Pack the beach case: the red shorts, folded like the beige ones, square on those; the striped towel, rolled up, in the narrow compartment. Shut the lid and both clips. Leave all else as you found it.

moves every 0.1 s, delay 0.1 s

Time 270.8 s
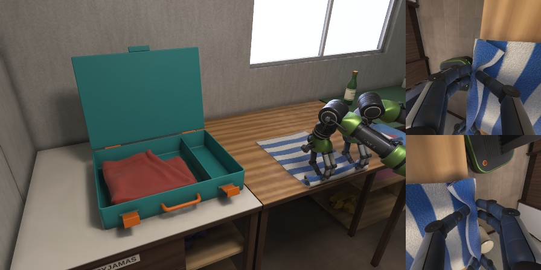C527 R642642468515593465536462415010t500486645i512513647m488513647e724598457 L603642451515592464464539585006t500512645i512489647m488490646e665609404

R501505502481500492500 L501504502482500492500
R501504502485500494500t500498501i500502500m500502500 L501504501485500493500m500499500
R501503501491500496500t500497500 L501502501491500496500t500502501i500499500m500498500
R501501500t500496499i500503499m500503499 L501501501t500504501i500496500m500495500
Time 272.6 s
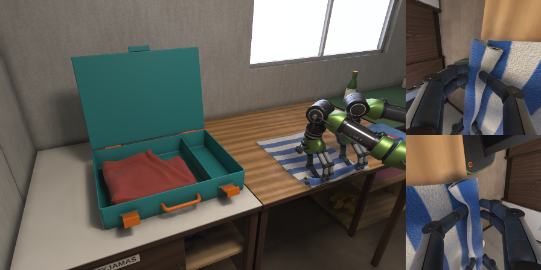C527 R641644469521585452534447422020t500481646i512518647m488518647e719593462 L602644452521585452466553578019t500518645i512482647m488482647e660604410

R502499497518500508500t500499500i500501500m500502500 L502499499518500508500t500507501i500498500m500499500
R502499499517500507500 L502499499517500507500
R501499499515500506500t500497500i500503500m500503500 L502499500515500506500t500508501i500497500m500497500
R500498502511500505500 L500499502511500505500
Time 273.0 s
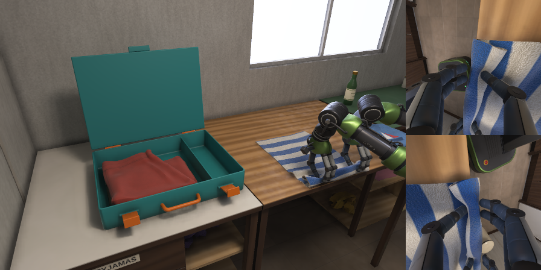C527 R642644469513595471538468413022t500480646i512519647m488520647e725599456 L602644452512595470462532587025t500523646i512480647m488481647e666610402

R500498504508500503500t500496500i500504500m500503500 L499498504508500503500t500507500i500497500m500496500
R499497507506500503500 L499497506506500502500
R498497507506500503500 L498496507506500503500
R498495507508500504500 L499495507509500504500t500498500
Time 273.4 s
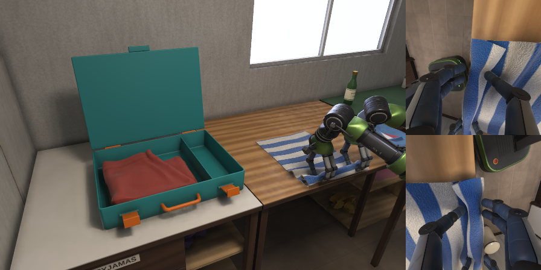C527 R641644471508598481539479410030t500476646i512523647m488523647e727602454 L602644454509598480461522590035t500529646i512477647m488477647e669612399

R499494505511500504500 L499494506511500505500t500495500
R499494505513500505500 L499494505513500506500
R499494504515500506500t500501500i500499500m500499500 L499494504515500506500t500496500i500501500m500501500
R500495504516500507500t500505499i500497499m500496499 L499495504517500507500t500495498i500505499m500504499
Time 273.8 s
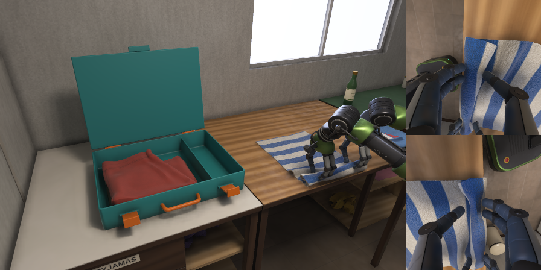C527 R640642473503600494540493408031t500475646i512523647m488523647e729603452 L601642457503600493460507592031t500525646i512477647m488477647e671614396

R500496503518500508500t500503500i500497500m500498500 L500496503518500507500t500498499i500502499m500501499
R501497502518500508500t500505498i500496499m500496499 L501496502518500508500t500498500i500501500m500502500
R501497501518500508500t500501500i500499500m500499500 L501496501518500508500t500501500m500499500
R501497501515500507500t500499500 L501497501515500507500t500497499i500503499m500502499
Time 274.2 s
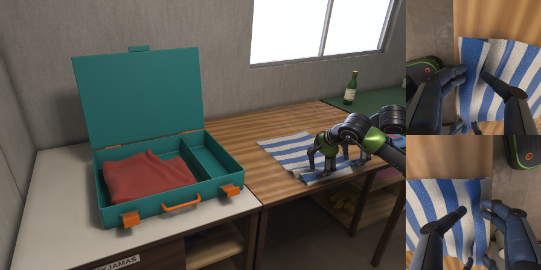C527 R639641475494599515539516409023t500480645i512520646m488520646e734607448 L600641458494599515461484591026t500522645i512480647m488479646e677617390

R501498501512500505500 L501498500512500505500t500499500i500501500m500499500
R500499500507500503500 L501499500507500503500t500496499i500503499m500503499
L501499500t500493498i500505499m500505499
Lt500501501i500499501m500500501
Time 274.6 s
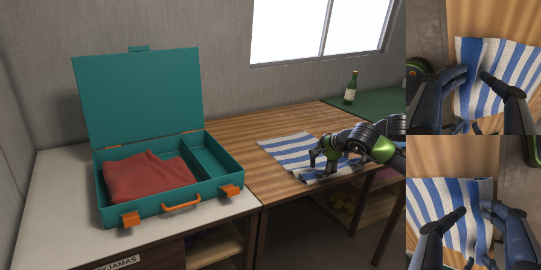C527 R639640475488595528538530412024t500479645i512520646m488520646e737609445 L600640459488595528462470588021t500519645i512482646m488480646e683619385

R502499500 Li500497501
R502499500 Lm500498501
hold
hold
R501500501497500499500 L501500501497500499500
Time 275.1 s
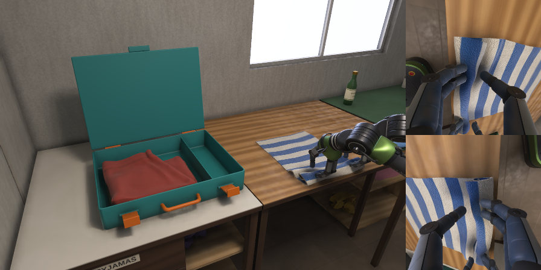C527 R639640475488595528538530412024t500478645i512520646m488520646e737609445 L600640459488595528462470587024t500521646i512480647m488480647e683620385

R500500502494500498500m500501500 L500500502493500497500t500501500m500499500
R500500503490500496500 L500501503488500495500
R499501504486500494500t500499500i500501500m500502500 L499501504484500494500
R499501504484500493500 L500502504482500493500
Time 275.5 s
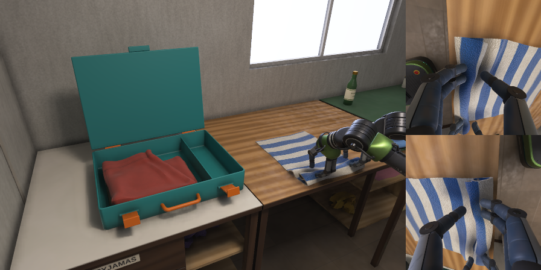C527 R639641475490597522538524411025t500478645i512520646m488520646e736608446 L600641459491597521461477589025t500522646i512480647m488479647e680619387

R499501504483500493500i500502500 L499501504481500492500
R500502503483500493500t500499500 L500501504481500492500
R500502504483500493500 L500502504481500492500
R500502504484500493500 L500502503481500492500
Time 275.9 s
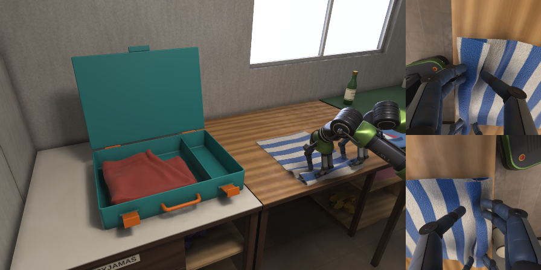C527 R638642476499600502540503408027t500477645i512522646m488522646e730604451 L599642460500600499460501592025t500522646i512480647m488479647e672614395

R500502503484500494500m500501500 L500502503481500492500t500499500m500501500
R500502503485500494500 L500502502481500492500
R500502502486500495500 L501503501481500492500i500501500
R501502502487500495500 L501503501481500492500m500501500
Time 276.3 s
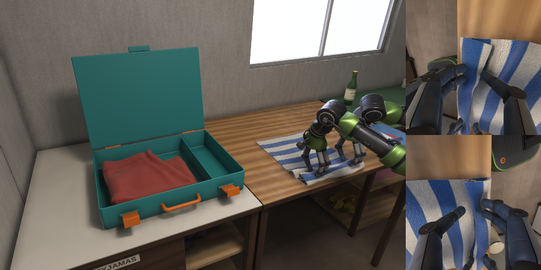C527 R638643477507598483539481410028t500477645i512522646m488522646e725599456 L599643460511597476462526589024t500521646i512480647m488480647e664608405

R501502502488500495500 L501503501481500492500t500499500
R501501502488500495500 L501502501481500492500t500493498i500505499m500505499
R501502501489500496500 L501502500481500493500t500486495i500510497m500510497
R501501501491500496500 L501501499484500494500t500481491i500515494m500515494
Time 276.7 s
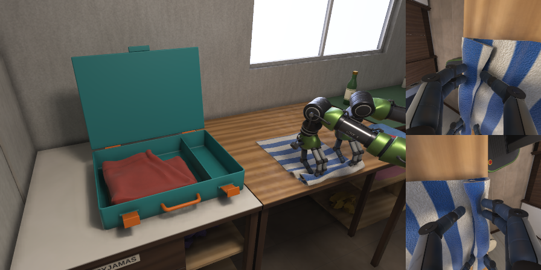C527 R638644477514594468537465414028t500477645i512522646m488522646e721595460 L599644460520587454466550580021t500519645i512481647m488481646e657600414

R501501500493500497500 L502500499488500496500t500486494i500512496m500512496
L502499499493500497500t500496499i500505499m500505499
Lt500500502i500501501m500501501
Lt500502502i500500501m500499501
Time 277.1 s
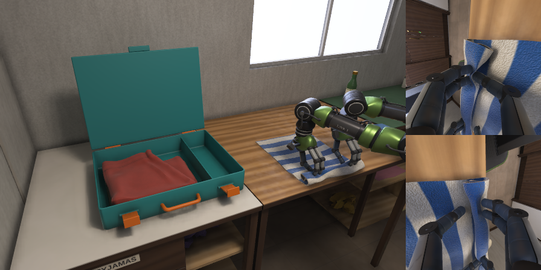C527 R638645478518590459535456418028t500477645i512522646m488522646e718591463 L599645460526577441469564570000t500507641i512490644m488491644e653593420

Lt500503502i500500501m500499501
Lt500503502i500499501m500499501
Rt500503499i500498499m500497499 Lt500503502m500499501
Rt500507498i500495499m500494499 Lm500499501
Rt500507498i500495499 L501499500502500501500
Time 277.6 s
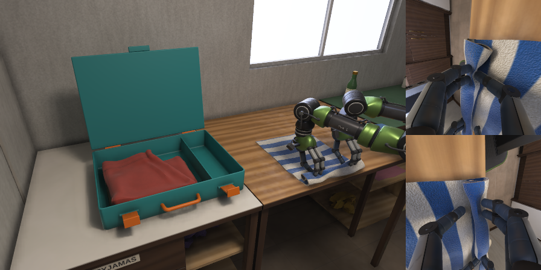C527 R638644477518590459535456418027t500477645i512522646m488522646e718591463 L599645460526576440470565570005t500511644i512489646m488489646e653593420

R501499500502500501500t500497501i500501501m500502501 L501498500505500502500
R501498500504500502500 L501497500509500504500t500501500i500499500m500499500
R501497500507500503500 L502496500513500506500t500503501i500497501m500498501
R502497500507500503500 L502496500513500506500t500505501i500496501m500497501
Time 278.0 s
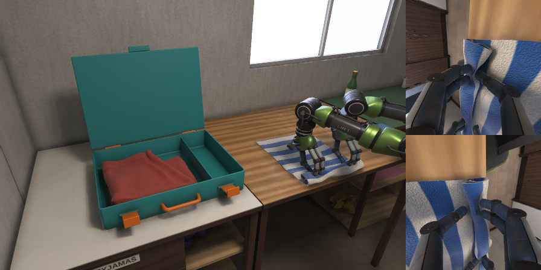C527 R637644478517591461536458417024t500479645i512520646m488520646e718592463 L599645460524579444469561573006t500512645i512489646m488488646e654595418

Ri500501500 L502497501509500504500i500496501m500497501
Li500497500m500498500
hold
L501500500t500501500
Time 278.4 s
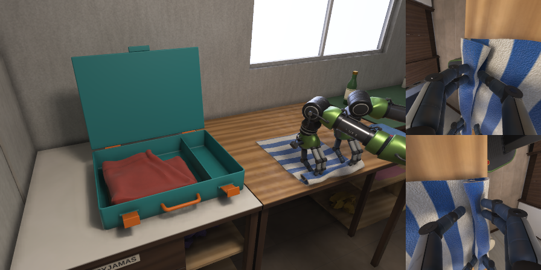C527 R638644478514593467537464414028t500477645i512522646m488522647e720594461 L599644460520587455465550580014t500516646i512485647m488485647e657600414

L501499500
hold
R502498499501500501500 L502498500503500501500
R502498500503500502500 L502498500506500503500
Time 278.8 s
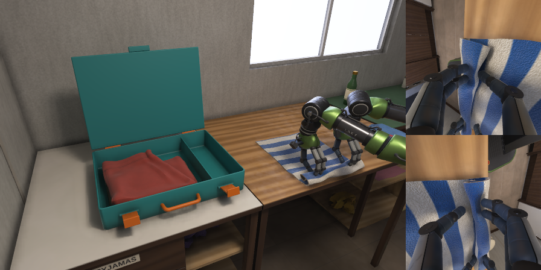C527 R638644478514593467537464414028t500477645i512522646m488522647e720594461 L599644461520587454465550580016t500517646i512484647m488484647e657600414

R503498500506500503500 L502498499510500505500
R502497499509500504500 L501496500514500507500t500501500i500499500m500498500
R502496499512500505500 L501496500517500507500
R502496499513500505500 L501496501518500508500t500502500i500498500m500498500
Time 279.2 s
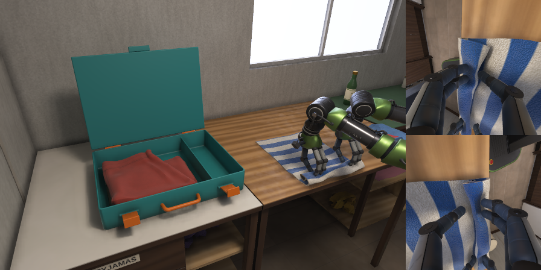C527 R638643478512595472538470412028t500477645i512522646m488522647e722596459 L599644461515592464463539584016t500517646i512484647m488484647e660604410

R502496499513500505500 L501496501518500508500
R502496500513500505500t500501500i500499500m500499500 L501496501518500508500m500499500
R501496500514500506500t500503499i500498499m500497499 L500496502518500507500
R501496500514500507500t500501500i500499500m500499500 L501496502518500507500
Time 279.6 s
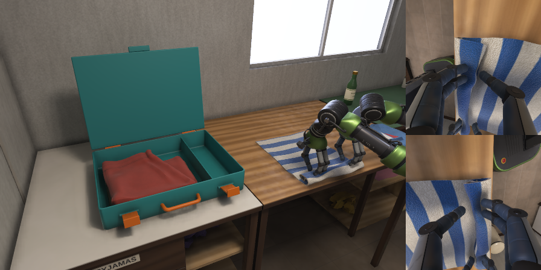C527 R638642478506599488539486409028t500477645i512522646m488522647e726600455 L599643462506599485461516590020t500519646i512482647m488482647e666610402

R501496499516500507500 L501496501518500508500
R502497499517500507500 L501496500518500508500t500501500i500499500m500499500
R502496499518500507500t500502500i500498500m500497500 L501496500518500508500
R502496499518500508500t500500501i500499500m500499500 L501496500518500508500t500501500i500499500
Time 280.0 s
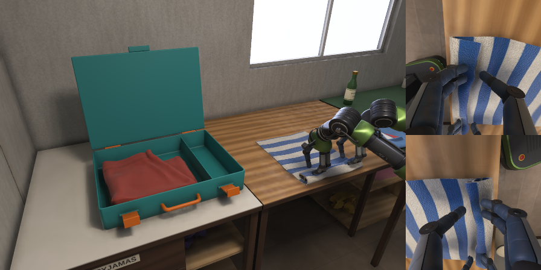C527 R638641478497600506539507408026t500478645i512521646m488521647e731604450 L598642463497600507460492592021t500520646i512482647m488481647e673615394

R501496499518500508500 L501497501518500508500
R502497499518500508500t500499500m500501500 L501497500518500508500
R502498499515500507500 L501497500516500507500
R502498499512500505500 L501498500513500505500
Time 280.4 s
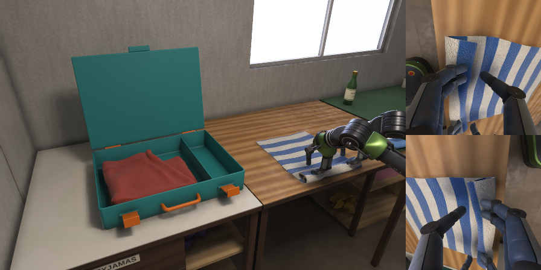C527 R638640479488595528538530412024t500478646i512520646m488520647e736608446 L598641464488595528462469587022t500520646i512481647m488481647e681619387

R501498499508500503500 L501498500508500503500
hold
L501499500501500501500
hold
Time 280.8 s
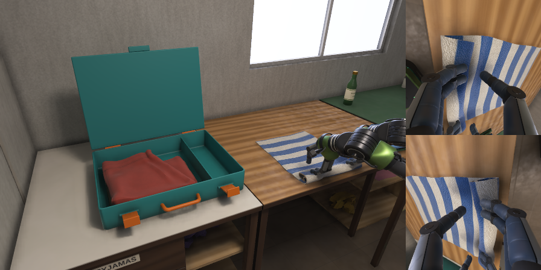C527 R638639479484591539536542417025t500478645i512520646m488520647e739610444 L598640464483590539464457583023t500520646i512481647m488481647e685620384

hold
R501499501502500501500 L500499501502500501500
R500499503504500502500 L499498503505500502500
R499499505508500504500 L498498506508500503500
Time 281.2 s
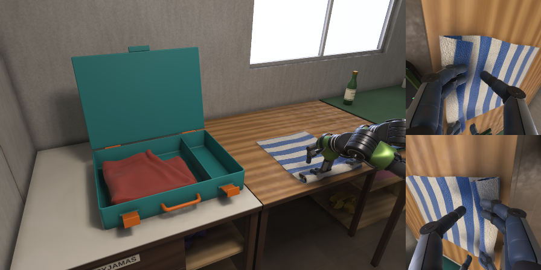C527 R637639479483590540536544418025t500478645i512520646m488520647e739610444 L597640464482589541465455582023t500520646i512481647m488481647e685620383

R499499507510500505500i500501500m500501500 L498498509510500505500
R498499508512500505500 L498498510512500505500
R498499509512500505500 L498499510513500506500
R497498509512500505500 L497498510513500505500
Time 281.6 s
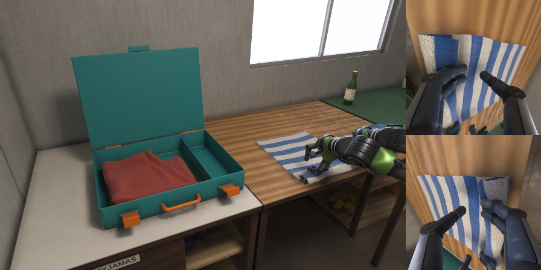C527 R636639481478584550533555423026t500478645i512521646m488521647e740611443 L596639467478583551467444576023t500520646i512481647m488481647e687620382

R497497510511500505500 L496498511511500505500
R497497510511500505500 L497498511510500505500
R497497510510500504500 L497499510510500504500
R498498508508500504500 L498499508508500504500
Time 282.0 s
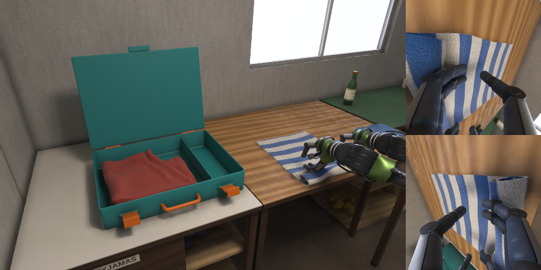C527 R634638486473574562529568432026t500478645i512521646m488521647e741611443 L594639472473573563471431567023t500520646i512481647m488481647e689621381

R498497506506500503500 L498499505506500503500
hold
hold
L501499500501500500500
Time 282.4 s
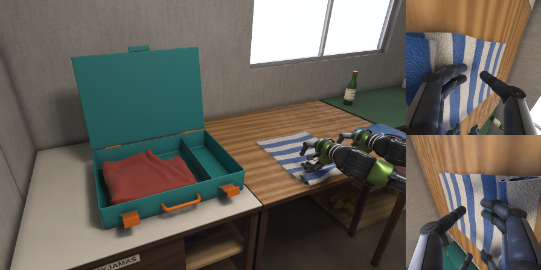C527 R634638487472570566528572436026t500478645i512521646m488521647e741611443 L593639473471569567473427563023t500520646i512481647m488481647e689621381

hold
hold
hold
R502498500497500499500 L502497500497500499500
R502496500493500497500 L502495500493500497500t500501500i500499500m500499500
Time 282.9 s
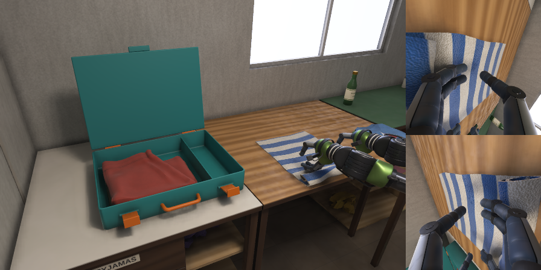C527 R634638487472570566527572436026t500478645i512521646m488521647e741611443 L593639473471568567473427563023t500520646i512481647m488481647e689621381

R502493500488500495500 L503492499488500495500
R502492499485500494500 L503491498484500494500
R502493498482500493500 L502491496482500493500
R502494497481500492500t500499500i500501500 L502492495481500492500t500501500i500499500m500498500
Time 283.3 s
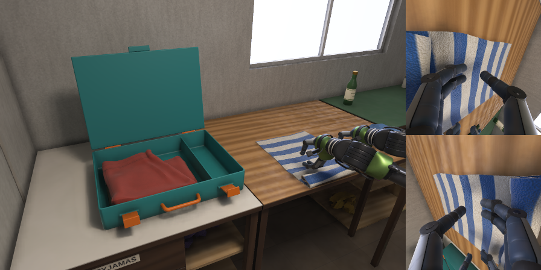C527 R634636487475578557531562428026t500478645i512521646m488521647e739610444 L594637473475577559470436571024t500521646i512480647m488480647e686620383

R502495496481500492500 L503494494481500492500
R503496496482500492500t500497500i500503500m500503500 L504496494481500492500t500503500i500496500m500497500
R503498495483499493500 L504498494481499492500t500503500
R503499495483499493500t500496500i500504500m500504500 L504498493482500492500t500503500i500497500m500497500
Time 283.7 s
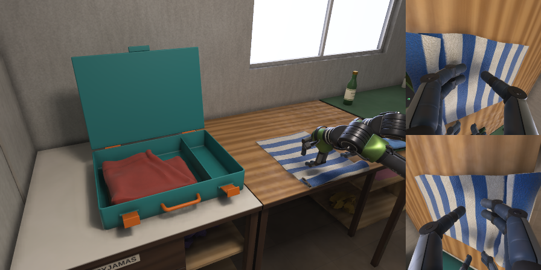C527 R635635485484591538536541416028t500477645i512522646m488522647e735608447 L595636471483590539465457583027t500523646i512479647m488478647e680618388

R504501495483500493500m500503500 L504499493483500493500t500504500i500497500m500496500
R504501495483500493500t500496500i500504500m500504500 L504500491483500493500i500497500
R504502494483500493500 L505501491483500493500t500504500i500495500m500496500
R504502494483500493500t500496500i500504500m500504500 L505501491483500493500i500497500
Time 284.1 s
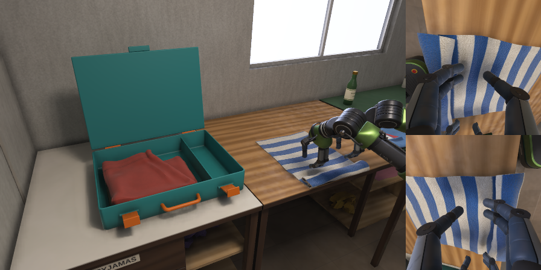C527 R636636483492598518539520410036t500473645i512526646m488526647e731605450 L596636468492598519461479590035t500527646i512475647m488474647e673615394

R504503494484500493500 L505502492483500493500t500505500i500495500m500495500
R504503494486500494500t500496500i500504500m500504500 L505502492485500494500t500503500i500497500m500497500
R504503494490500496500 L504502493490500496500t500505500i500495500m500495500
R503503494494500498500t500496500i500504500m500504500 L504502493494500498500t500503500i500497500
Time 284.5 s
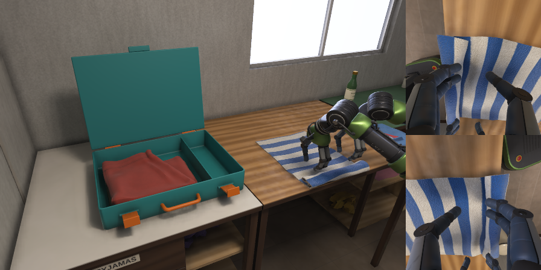C527 R637637480501600497540497408046t500468645i512531647m488531647e727601454 L598637464501600497460503592045t500532646i512469647m488469647e668612400

R503502494497500499500i500504500m500504500 L504502493497500499500t500505500i500495500m500495500
R504503494498500499500t500496500i500504500m500504500 L505502493t500503500i500497500
R504503494i500504500m500504500 L504503493499500499500t500505500i500494500m500494500
R504504495498500499500t500496500i500504500m500504500 L504503494499500499500t500503500i500497500m500497500
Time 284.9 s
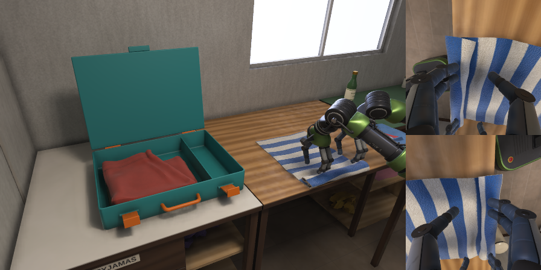C527 R637638478503600493540493409053t500465645i512534646m488534647e727601454 L599638462502600494460507592054t500536646i512465647m488465647e668612399

R503503495t500496500i500504500m500504500 L504503494498500499500t500505500i500494500m500495500
R503503496498500499500t500496500i500504500m500504500 L504504494i500496500
R503503495t500496500i500504500m500504500 L504504495498500500500t500506500i500494500m500494500
R503504495t500496500i500504500m500504500 L503504495499500500500t500504500i500497500
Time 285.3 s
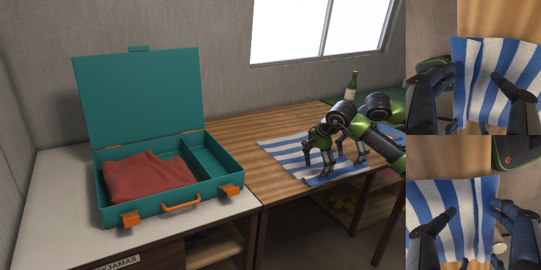C527 R638640477504600491540490409061t500460645i512539646m488539647e727601453 L600640459504600492461509591064t500541646i512460647m488460647e669613398

R504508494503500502500 L504507493503500501500t500505500i500495500m500495500
R505512493506500503500t500498500i500502500m500503500 L505511491506500503500t500504500i500496500m500496500
R505513493508500504500 L505513491508500504500t500504500i500496500
R503510495508500504500t500499500i500501500m500501500 L504510493507500503500
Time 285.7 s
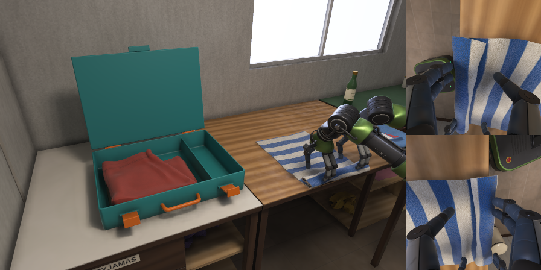C527 R639643475502600495540494408069t500456645i512542646m488543647e730604451 L601643457502600495460505592076t500547646i512454647m488454647e674615394

R502506497 L503506497505500502500
hold
R501501500 L501501500
hold
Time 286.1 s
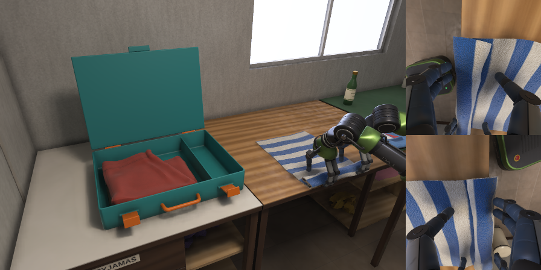C527 R640645474499600501540501408070t500456645i512543646m488543647e732605450 L601646456500600501460499592078t500549646i512453647m488454647e676617392

hold
hold
hold
R502499498501500500500 L502499499
R503499496 L502499498501500501500
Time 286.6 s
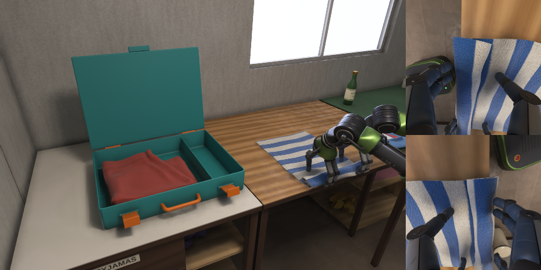C527 R640646474499600501540501408070t500456645i512543646m488543647e732605450 L601646456500600501460499592078t500549646i512453647m488454647e676617392

R505500493502500501500 L502500497502500501500
R505501491503500502500t500501500i500499500 L503500495503500501500
R505502491505500502500m500499500 L503501495505500502500
R504502493507500503500t500503500i500497500m500497500 L504502494507500503500
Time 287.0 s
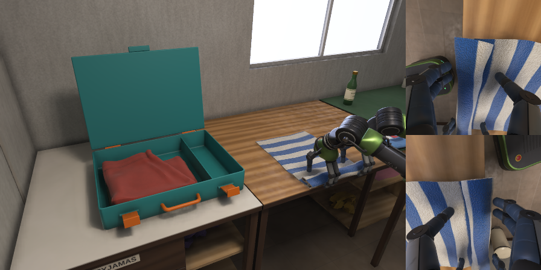C527 R641646471498600503540504408070t500456645i512543646m488543647e733606448 L602646455499600503460496592079t500549646i512453647m488454647e677617390

R504503494510500504500t500501500i500499500m500499500 L503504495509500504500t500498500i500503500m500502500
R504504495511500505500t500501500i500499500m500499500 L503504495510500505500t500496500i500504500m500504500
R503504497510500505500t500501500 L503504497509500504500i500504500
R502503498508500504500i500499500m500499500 L503502498508500504500t500496500i500505500m500504500
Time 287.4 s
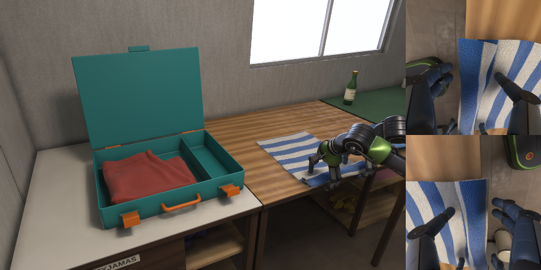C527 R641647469494599515539516409067t500458645i512541646m488542647e737609446 L602648453494599514461485591074t500546646i512455647m488456647e682619386

R501502499506500503500t500503500i500497500m500497500 L501501500506500503500t500496500i500505500m500504500
R500501500505500502500t500505500i500495500m500495500 L501501500504500502500t500496500i500505500m500504500
R501501500504500501500t500505500i500495500m500495500 L500501500503500501500t500495500i500505500m500504500
R501500500503500501500t500505500i500495500m500495500 L501501500503500501500t500495500i500505500m500505500
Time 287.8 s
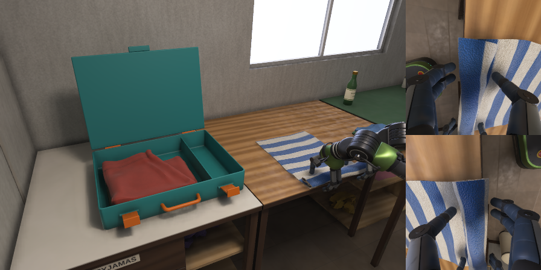C527 R641648469490597522539524411060t500461645i512538646m488539647e739610444 L602648453491597521462477589064t500542646i512461647m488460647e686620383

R501500500503500501500t500501500i500499500m500499500 L501500500503500501500t500495500m500505500
R501500501t500501500i500499500m500499500 L502499501503500501500t500499499i500501499m500501499
R501500501499500500500t500503500i500497500m500496500 L501499501499500500500t500499499i500502499m500501499
R501498502495500499500t500501500i500499500m500499500 L501498502495500498500t500498500i500501500
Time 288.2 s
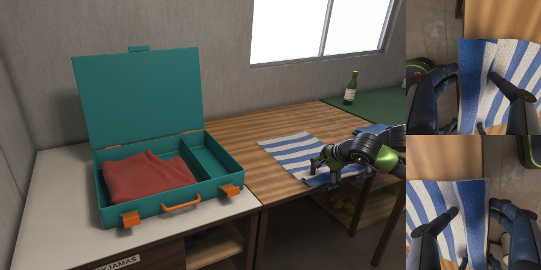C527 R641649470489596525538527412054t500464645i512535647m488536647e740610443 L602649453490597524462474589056t500538645i512465646m488464647e687621382

R500497502491500497500t500501500i500499500m500499500 L500496502491500497500t500498500m500502500
R500495503488500495500t500505500i500495500m500494500 L500495502489500495500t500497500i500503500m500503500
R500495502486500494500 L500495502487500495500t500495500i500505500m500505500
R500494503485500494500t500505500i500495500 L500494503486500494500i500505500m500505500
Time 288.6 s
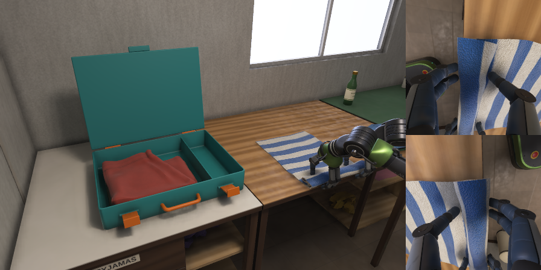C527 R641648470494599515539516409047t500468646i512532647m488532647e738609445 L602648454494599514461485591051t500535645i512467646m488466646e683620385

R500495503484500493500t500501500i500499500m500499500 L500495503485500494500t500495500i500505500m500505500
R500495504483500493500t500501500i500499500m500498500 L499495503484500493500t500499500i500501500m500501500
R500495504482500492500t500501500i500499500 L500495504483500493500t500499500i500501500m500501500
R499495504482500492500 L499495504483500493500t500499500
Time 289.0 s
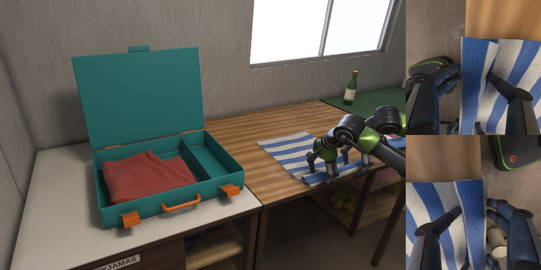C527 R641647471502600495540495408041t500470646i512529647m488528647e732606449 L602647454502600495460505592043t500531645i512471647m488470647e676617392

R499495504482500492500t500502500 L500495505483500493500
R499496504482500493500i500499500m500499500 L499496505484500493500
R499497505482500493500 L499496505484500493500i500501500m500501500
R499497506482500493500i500499500m500498500 L499496505483500493500
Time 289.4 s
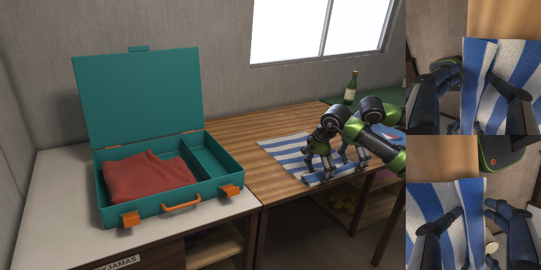C527 R640645472512596473538471412039t500472646i512528647m488527647e726600455 L601645456511596475462527588041t500530645i512471647m488471647e668611400

R499498506481500492500t500501500i500499500 L499497505483500493500
R499498506482500493500i500498500 L499497506484500494500t500497500i500503500m500503500
R500498505485500494500t500501500 L499498505487500495500t500496500i500505500m500505500
R500499504488500495500m500499500 L500498504490500496500t500496500m500505500
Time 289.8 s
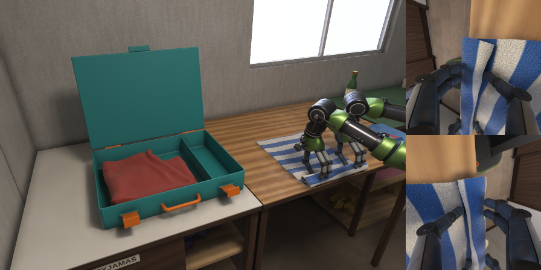C527 R639644474521585451534447422035t500474645i512527647m488526647e718590464 L601644457519587455465549580036t500527645i512474646m488474647e659603411

Rt500501500i500499500m500498499 L501499502494500497500t500499500i500501500m500501500
Ri500499500 L501498500497500499500t500499500i500501500m500501500
R502499499 Lt500498500i500502500m500502500
Ri500499500 Lt500499500i500501500m500501500
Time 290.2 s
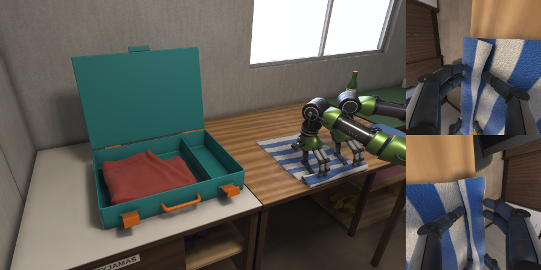C527 R639644474523581447532442426032t500475645i512526647m488524646e715587466 L600644458522584450467554577032t500525645i512476646m488476646e658600414

hold
Lm500501500
hold
Lm500500501
Lm500499500
R502498499501500501500 L502498499501500500500t500502500i500498500m500498500
hold
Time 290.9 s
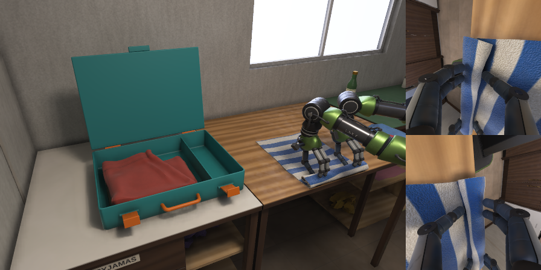C527 R639644474523581447532442425032t500475645i512525647m488524646e715587466 L600644458521584450467554577030t500524645i512477646m488477647e658600414

R502497499502500501500 L502497499502500501500t500503500i500497500m500497500
R502497499502500501500
R502497499503500501500t500497500i500501500m500502500 L501497499502500501500t500503500i500497500m500497500
R502498499i500502500m500503500 L502497498
